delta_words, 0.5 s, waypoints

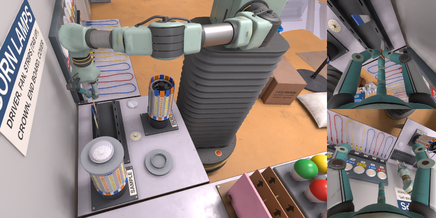R -145 211 834, 0 100 0, 9 0 -100, 142, tips 0 -82 147, 71 41 147, -71 41 147. L -242 543 541, 0 100 0, -96 0 -27, 8, tips 0 11 147, 11 -7 147, -10 -6 147. Base. Camera 1449, 5 75 66, 100 -7 0

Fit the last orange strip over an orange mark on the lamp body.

R right 0 tipaway 0 L right 3 up 36 away 1 cw 2 close 8t500486494i485509492m515509491 B500500500
